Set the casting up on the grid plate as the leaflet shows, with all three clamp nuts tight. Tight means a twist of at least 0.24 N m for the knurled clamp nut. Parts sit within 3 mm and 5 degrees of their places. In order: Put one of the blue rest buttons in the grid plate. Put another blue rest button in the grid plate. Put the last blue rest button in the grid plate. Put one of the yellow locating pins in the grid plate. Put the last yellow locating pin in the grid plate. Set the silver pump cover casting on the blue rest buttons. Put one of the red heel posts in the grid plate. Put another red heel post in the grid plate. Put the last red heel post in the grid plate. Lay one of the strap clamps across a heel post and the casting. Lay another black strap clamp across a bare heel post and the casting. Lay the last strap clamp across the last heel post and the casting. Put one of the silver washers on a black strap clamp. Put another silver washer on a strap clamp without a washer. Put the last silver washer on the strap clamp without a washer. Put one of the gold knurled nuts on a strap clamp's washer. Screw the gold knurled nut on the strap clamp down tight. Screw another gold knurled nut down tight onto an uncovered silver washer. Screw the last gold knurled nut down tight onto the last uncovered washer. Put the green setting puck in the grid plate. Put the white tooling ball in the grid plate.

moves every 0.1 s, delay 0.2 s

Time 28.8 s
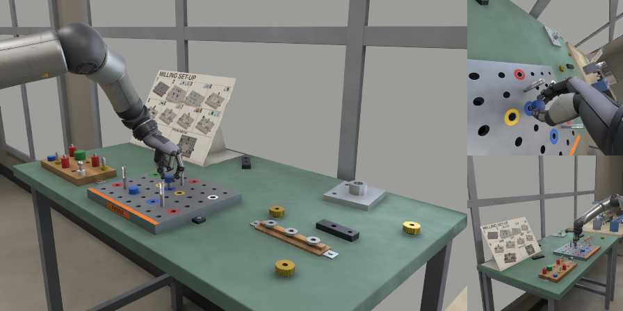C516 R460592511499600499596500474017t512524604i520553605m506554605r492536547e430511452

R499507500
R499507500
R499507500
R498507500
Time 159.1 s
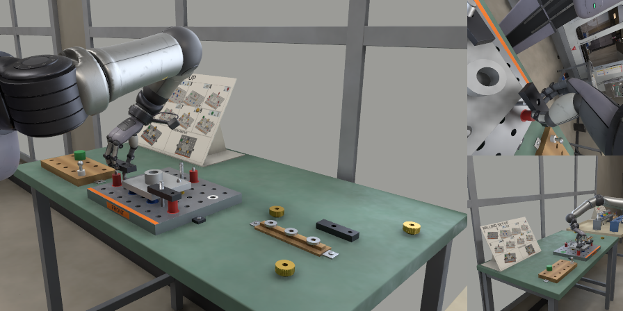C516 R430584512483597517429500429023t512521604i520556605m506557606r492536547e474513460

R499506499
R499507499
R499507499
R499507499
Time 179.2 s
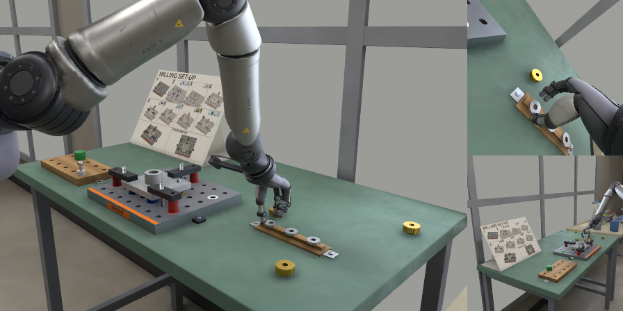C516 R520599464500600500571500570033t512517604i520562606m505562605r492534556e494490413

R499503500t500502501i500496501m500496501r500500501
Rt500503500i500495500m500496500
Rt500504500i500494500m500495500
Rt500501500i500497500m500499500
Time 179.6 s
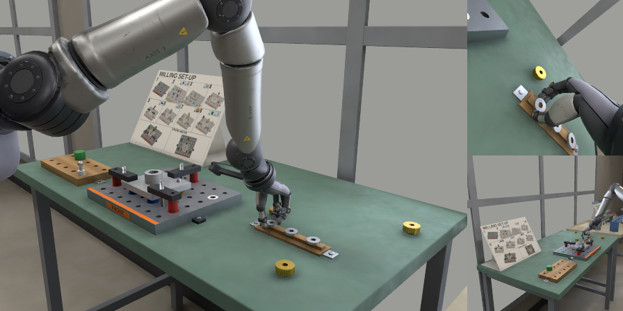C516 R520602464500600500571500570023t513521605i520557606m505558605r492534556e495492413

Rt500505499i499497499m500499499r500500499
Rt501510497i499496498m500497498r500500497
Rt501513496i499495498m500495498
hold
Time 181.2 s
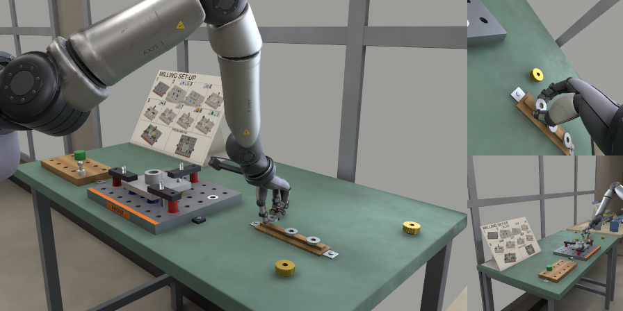C516 R520595465500600500571500571019t513524604i520554605m506556605r492535548e491486413

R464450534500495500500
R456463543499494500500
R451476549499493500500
R447487552499493500500
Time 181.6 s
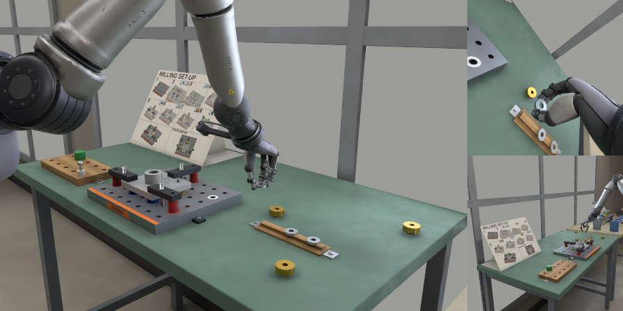C516 R511579474500600500568500574019t513524604i520554605m505556605r492536547e477472420

R445494553500493500500
R445498553500492500500
R445499553501492500500
R445500553501492500500
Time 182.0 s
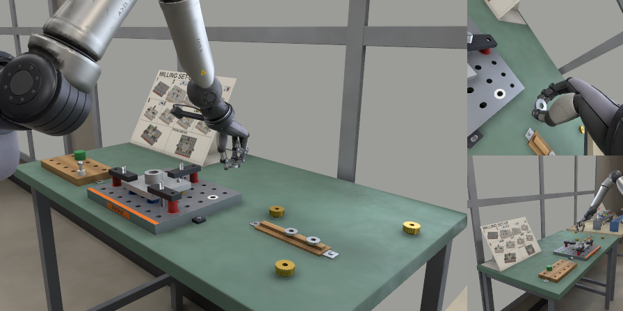C516 R495576490500600499562500578019t513524604i520554605m505556605r492536547e464470435

R444502553501492501500
R445505553500493501500
R448509550500493500500
R457514540500494500500
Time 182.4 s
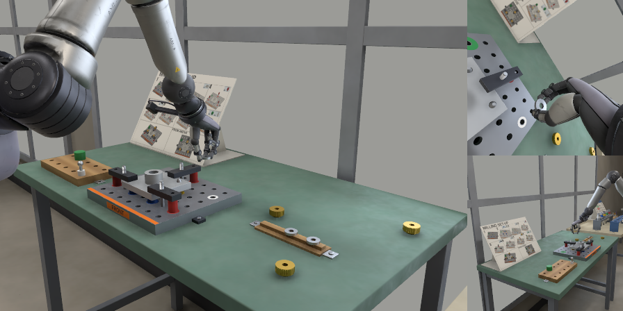C516 R478576507500600500555500583019t513524604i520554605m505556605r492536547e450472447

R469518528
R482515515
hold
hold
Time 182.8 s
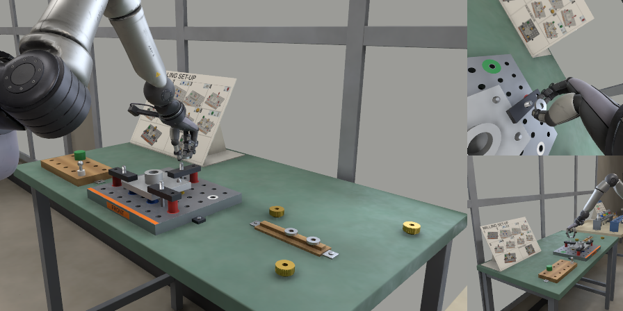C516 R467581518500600499551501586019t513524604i520554605m505556605r492536547e440478455

hold
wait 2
R498501500
R497503500t500510497
R497505500
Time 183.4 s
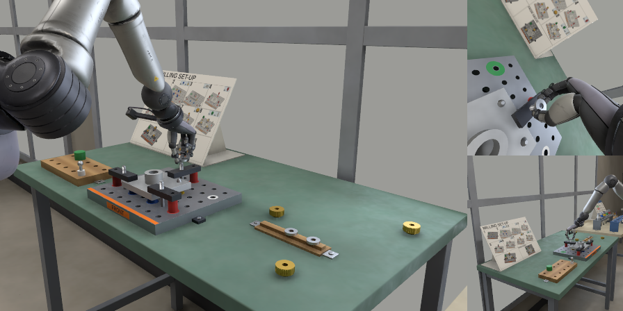C516 R467582518500600500551500586019t513524604i520554605m505556605r492536547e440479456

R498506500
R499506500e509504502
R499506500e510504502
R499506500e509504502
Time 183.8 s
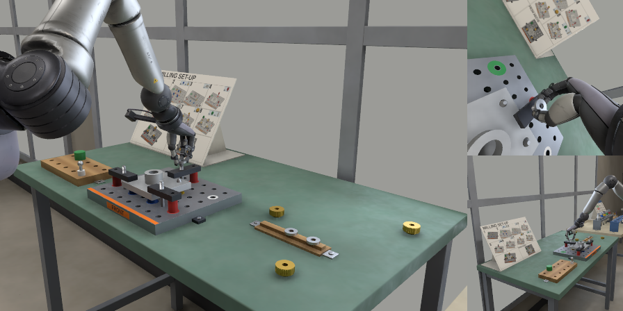C516 R466584518500600500551500586019t512524604i520554605m505556605r492536547e441480457

R499506499e506504502
R499505499e504504502
Re503503501
hold
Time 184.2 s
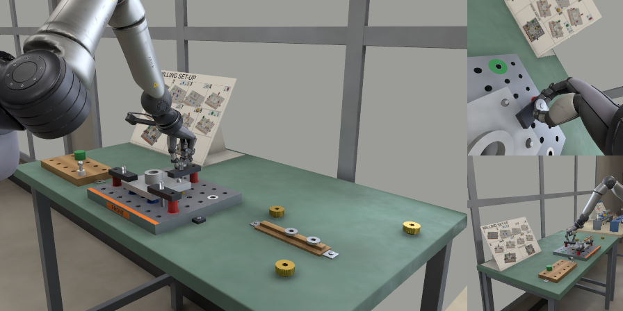C516 R466586518500600500551500586019t512523604i520554605m505556605r492536547e443481458

hold
hold
Rt501509498
Rt500504499i500498499m500498499
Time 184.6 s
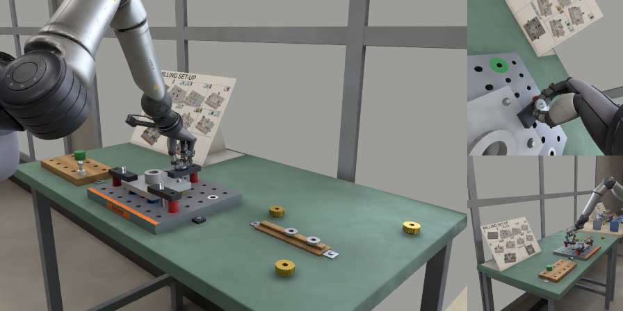C516 R466587518500600500551500586019t512523604i520554605m505556605r492536547e444481458

Rt500499500i500501500m500501500
Rt500498500i500502500m500502500
Rt500497500i500503500m500503500
Rt500496500i500504500m500504500
Ri500506500r500500501
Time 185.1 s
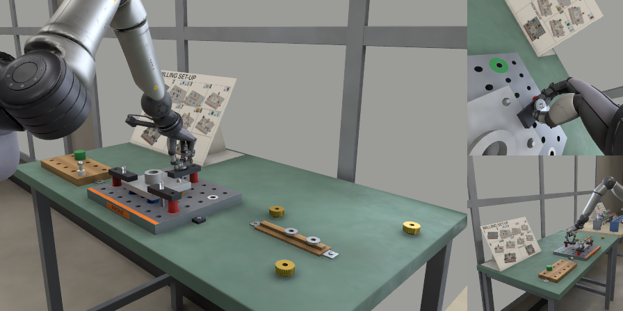C516 R466587518500600500551500586022t512521604i520555605m505558605r492536547e444481458

Rr500499504
Rt501499500
Rt501499500r500499505
Rr500499505
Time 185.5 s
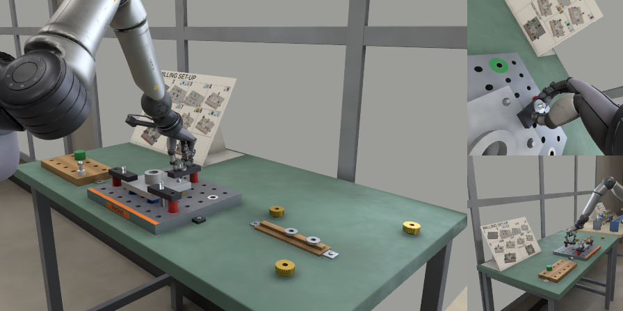C516 R466587518500600500551500586030t512518604i520561605m505561605r492535549e444481458

hold
hold
R501487498r500500501
R505474494
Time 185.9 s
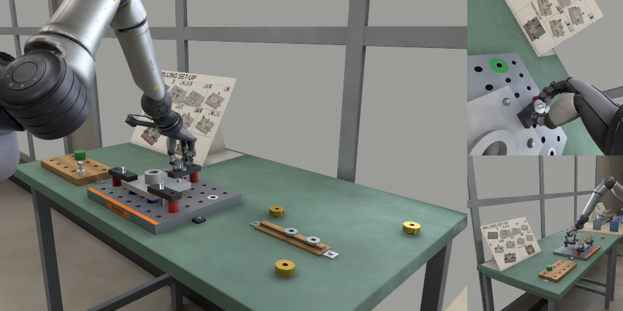C516 R466587518500600500551500586031t513517604i520561605m505561605r492534555e444481458

R516464483500502500500
R528463470500503500500t500499500i500501500m500501500
R540472459500505500500
R548484452500506500500
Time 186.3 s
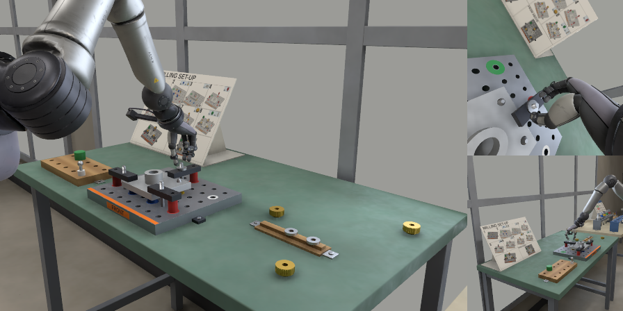C516 R469580516500600500551500586031t513517604i520561605m505561605r492534555e443475452

R551493449500506500500
R551498447500506500500
R551499447500506500500
R551500446500506500500
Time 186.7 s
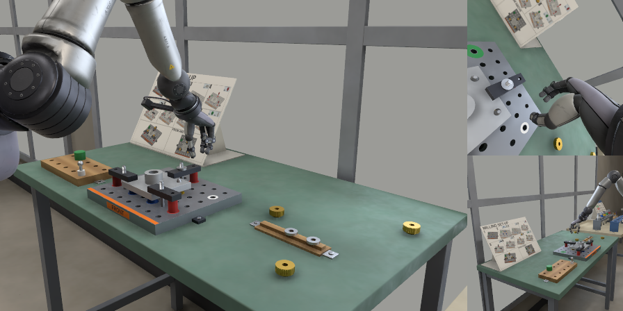C516 R483574502500600500557500582033t512517604i520562605m505562605r492534555e457470440

R551500447500506500500
R551500447499506500500
R551500447499506500500
R551500447499506500500
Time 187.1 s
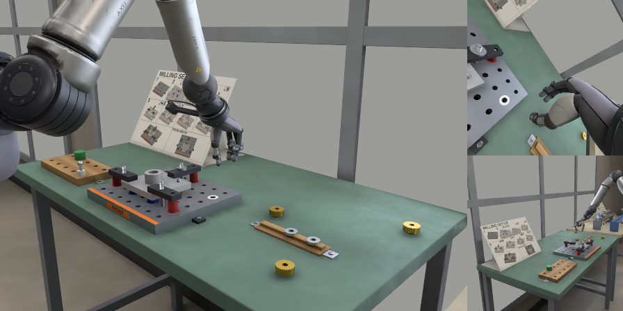C516 R500574485500600501562500579033t512517604i520562605m505562605r492534555e470469425

R551501447500506499500
R550504448500506499500
R547515451500506499500
R542529457499505500500
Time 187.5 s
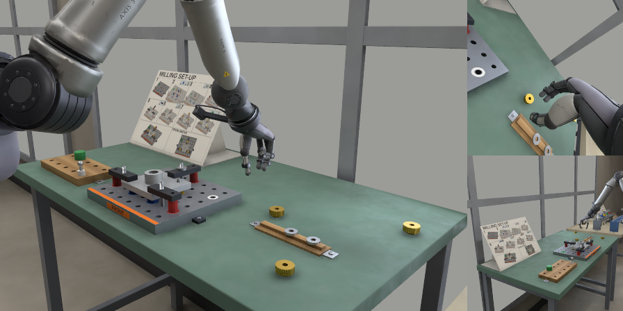C516 R516574468500600500566500575033t512517604i520562605m505562605r492534555e478471411

R530546469499504500500e536537483
R519557480e537544492
R509555490
R503545496
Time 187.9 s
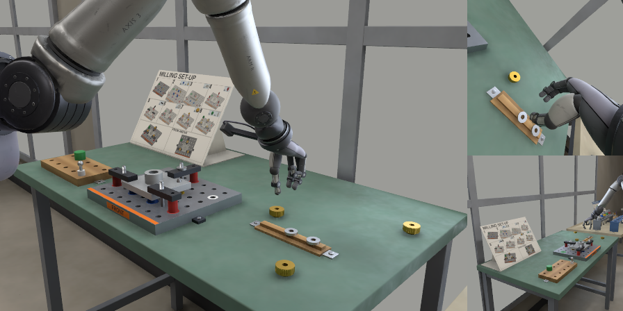C516 R528584456499600500570500571033t512517604i520562605m505562605r492534555e488481404

R500528499
hold
hold
hold
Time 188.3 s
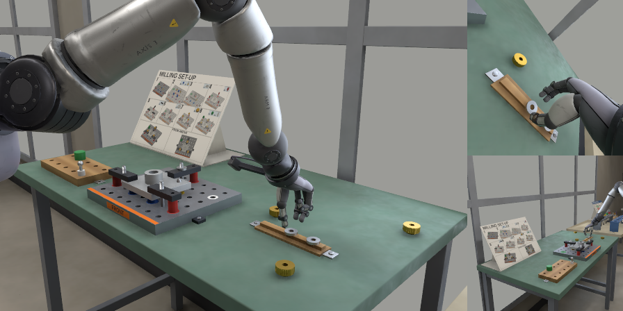C516 R530597454500600500571500571033t512517604i520562605m505562605r492534555e494490403

hold
R498507501
R498513501t500504500i500497500m500498500
R498514501t500503500m500497500
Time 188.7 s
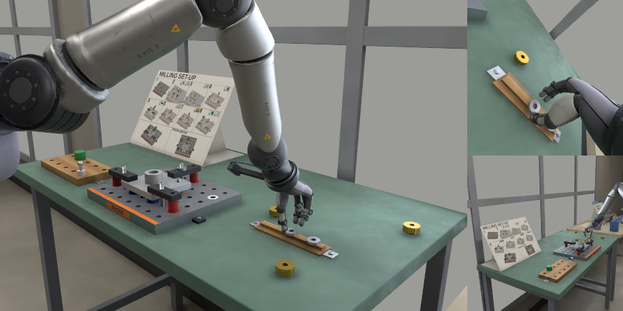C516 R530598454500600500571500571033t512517604i520562605m505562605r492534555e495491403

Rt500504500i500495500m500495500
Rt500503500i500495500m500495500
Ri500495500m500495500
Rt500503500i500495500m500495500
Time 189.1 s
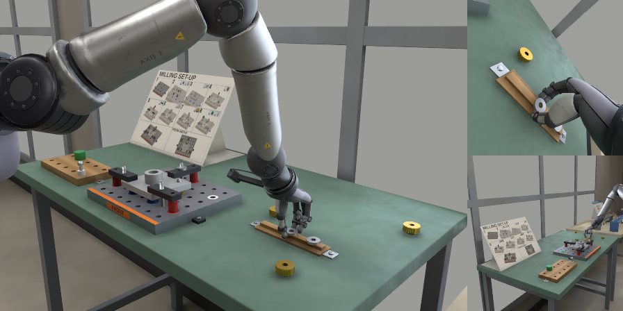C516 R530602454500600500571500571024t513521604i520558605m505558605r492534555e496494404

Rt500498500i500494500m501500500
Rt500501500i500499500m500499500
Rt501507499i500498499m500498499r500500499
Ri499498499m500497499r500500497
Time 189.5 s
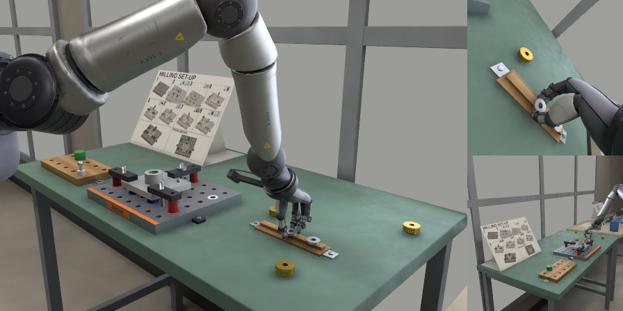C516 R530602454500600500571500571022t512519604i520553606m505556605r492534555e496494404

Rt500506499
Rt500505499i499497499m500496499
Rr500500498
Rt500507499i500495499m500495499r500500498
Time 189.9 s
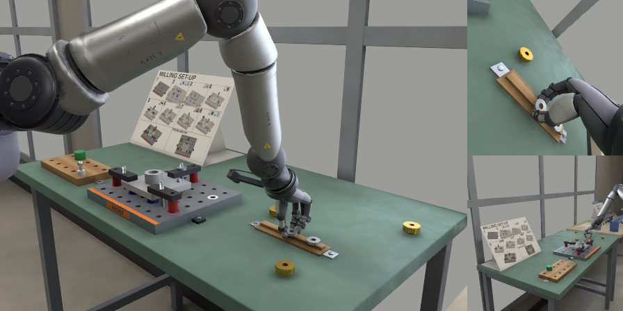C516 R530602454500600500571500571020t513522604i519554605m505555605r492534552e496494404

Rr500500498
hold
Rt500508498r500500498
R499497500
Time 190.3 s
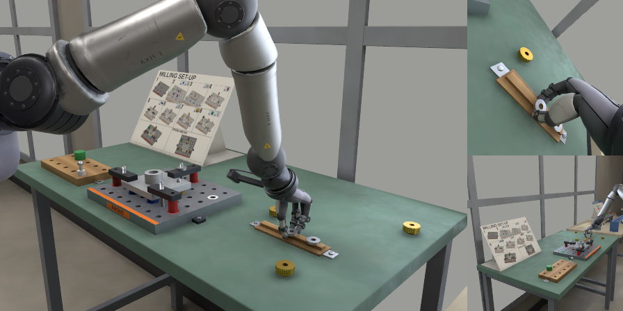C516 R530602454500600500571500571019t513521605i520552605m505554606r492534550e496494404

R499486500
R498472501
R493454504500499500500i499497499m500495498r500501499
R486443507500498500500
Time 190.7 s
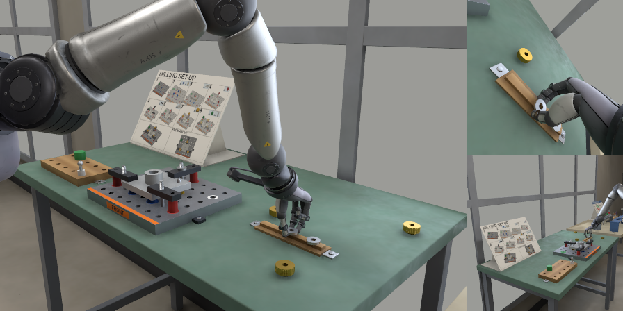C516 R530599454500600500571500571019t512522604i520552605m505555606r492534549e495491404

R476439513500497500500
R466443519500495500500r500501499
R455454525500493500500t501510498i500496499m499495498
R446466530500492500500t501509498i500497499
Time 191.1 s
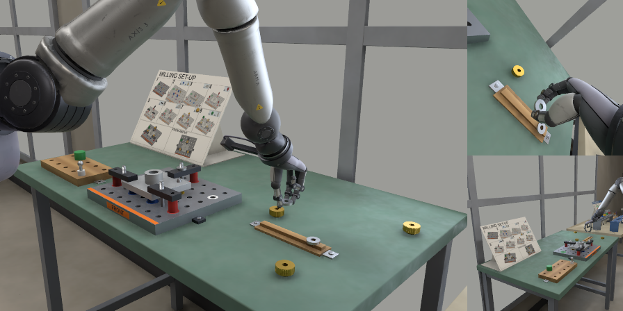C516 R524582458500600500569500573019t512521604i520552605m506554605r492535548e484476405

R440479533500491500500t501508498
R437489535500491500500t501509498
R435495536500490500500t501510498i499496499m500494498
R435498536500490501500t501511497
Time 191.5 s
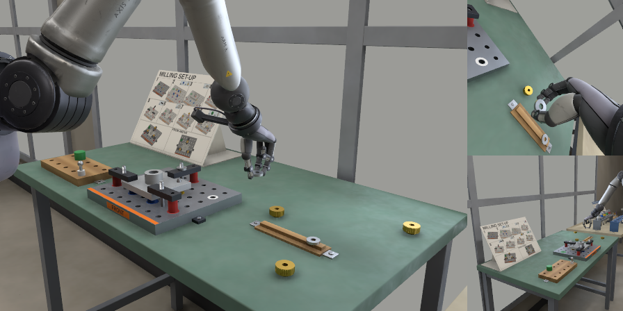C516 R507573467500600500562499578019t513522604i520552605m505554605r492536547e473467412

R435499536500490501500
R435500536500490501500m500494497
R435500536500490500500i499495498
R434500536500490500500
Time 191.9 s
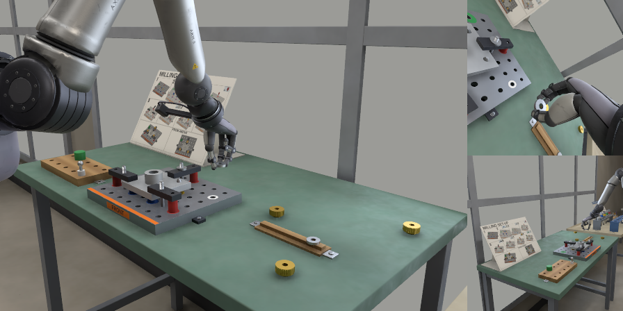C516 R485572480500600500552500585019t513522604i520553605m505554605r492536547e464465423

R434500536500490500500
R434500536500490500500
R435500536500490501500
R435500536500490501500
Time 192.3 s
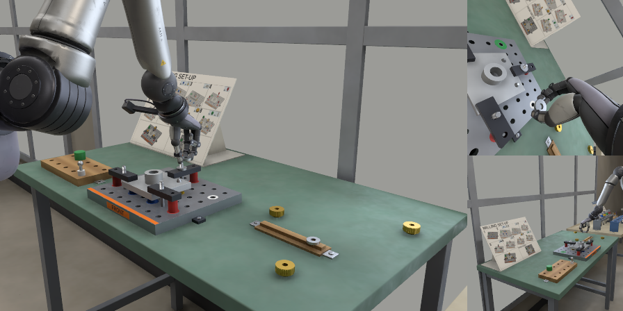C516 R468572490501600500544500590019t513522604i520552605m505554605r492536547e451464433

R434502536500491501500
R434504536500491500500
R436511534500491500500
R441518532501491500500
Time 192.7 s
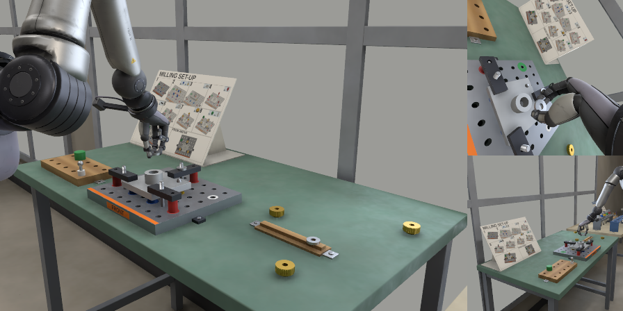C516 R448573502500600500535500594019t513522604i520552605m505554605r492536547e435466441

R456524523500493501500t500511497i500496499m500494498
R472526515501495501500
R486520507
Rt499507499i499498500m500496499
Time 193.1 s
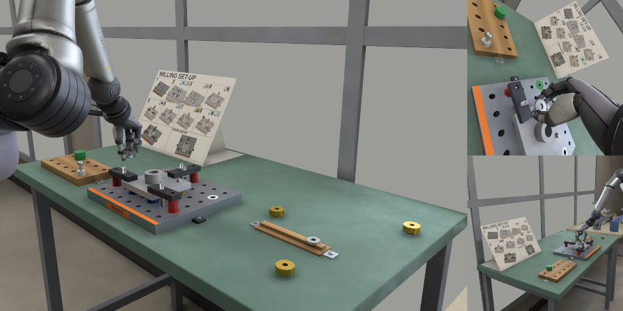C516 R433579511500600499527500596019t513522604i520552605m505554605r492536547e425472449

hold
Rm500495498
Rt500508498
hold
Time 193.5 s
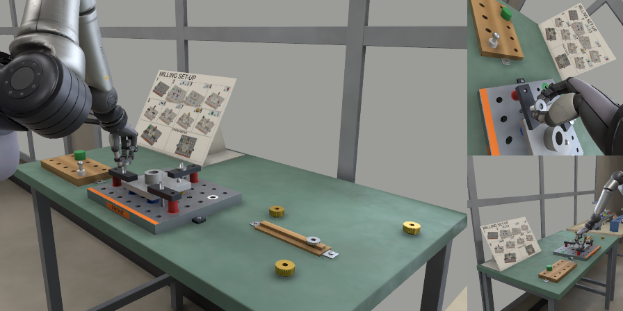C516 R431582511500600500526500596019t512522605i520553605m505555605r492536547e426474451

hold
hold
hold
R500500499
hold
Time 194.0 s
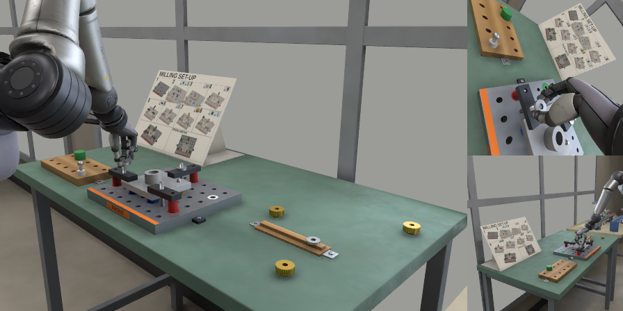C516 R431582511500600500526500596019t512522604i520553605m505555605r492536547e426474451

hold
R500499500
R500499500
hold
Rt502508498
R499500500
R497502500
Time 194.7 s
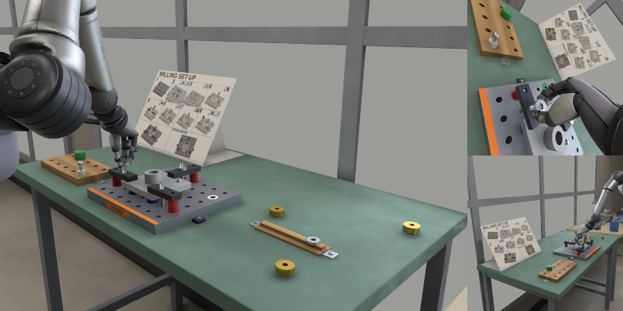C516 R432582511500600500526500596019t512522604i520553606m505555605r492536547e426474451

R496504501
R497506500e501504505
R498507500e503504506
R499507500e504505506
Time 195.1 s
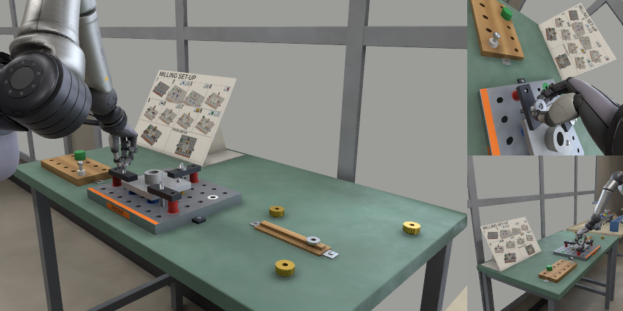C516 R431584512500600500526500596019t513522604i520553606m505554605r492536547e426475452

R500507500e504505505
R499507500e503505505
R499506499e503504504
R499504499e502503503
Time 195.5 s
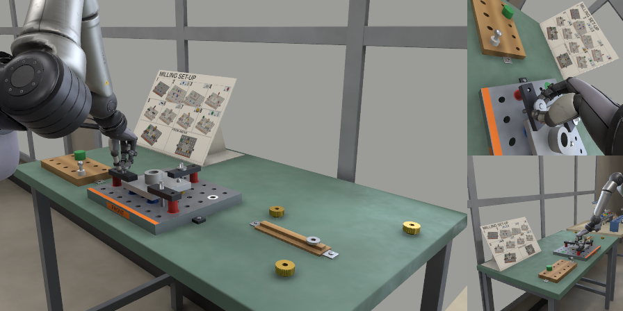C516 R431586512500600500526500596019t513522604i520553606m505554605r492536547e427476454

Re501502502
Rt499508498
hold
hold
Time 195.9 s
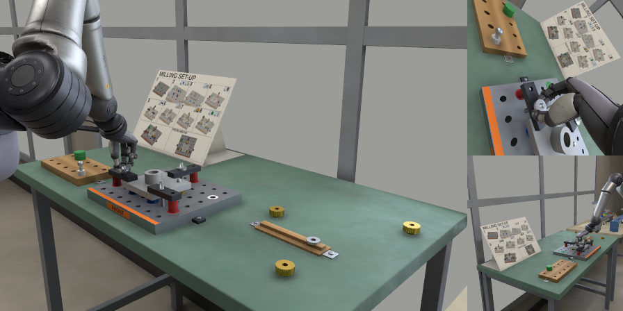C516 R431587512500600500526500596019t513522604i520553606m505554605r492536547e428477455

R500500500
Rt500507498
Rt500503499i500499499m500498499
Rt500499500i500501500m500501500
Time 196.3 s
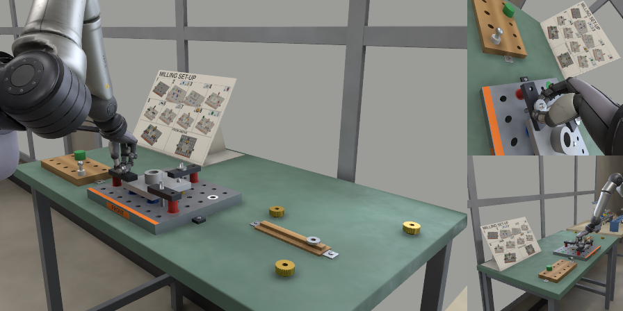C516 R431587512500600500526500596019t512522604i520553606m505555605r492536547e428477455

Rt500498500i500502500m500502500
Rt500497500i500504500m500503500
Rt500497500i500505500m500504500
Rt500496500i500509500m500505500r500499503
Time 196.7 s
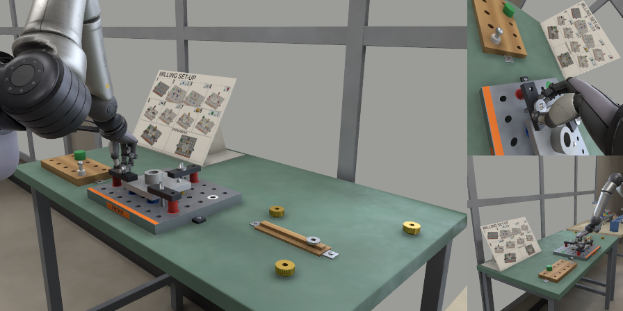C516 R431587512500600500526500596025t512519604i520555605m505557605r492536547e428477455

Rt501499500i500509500r500498505
Ri500508500r500498505
Rr500499505
Ri500499500
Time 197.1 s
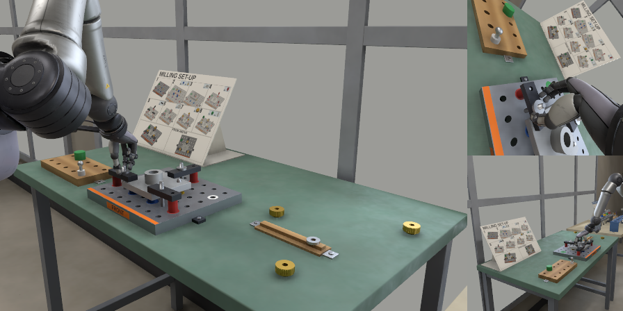C516 R431587512500600500526500596033t512517604i520564605m505561605r492534551e428477455

Ri500497500r500500503
hold
Ri500498500
hold
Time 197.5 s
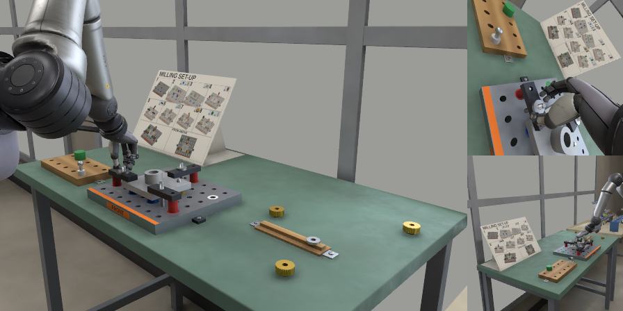C516 R431587512500600500526500596032t513517604i520562605m505562605r492534555e428477455

hold
R504487496500501500500t500499500m500501500
R512476492500502500500i500501500
R529470482500504500500
R544474472500506500500
R557483464500508500500
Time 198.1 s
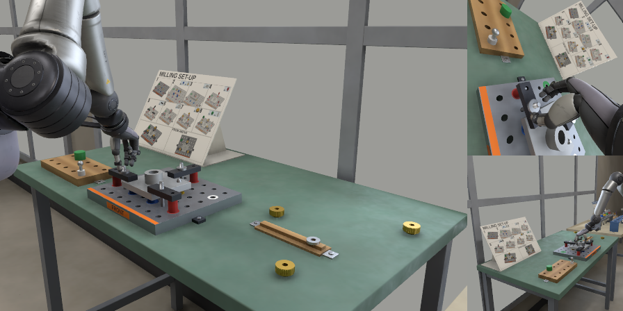C516 R434582510500600500528500596033t512517604i520562605m505562605r492534555e429473451

R564491461500509500500
R566497459499509500500
R566499459499509499500
R565500458499509499500e555497469
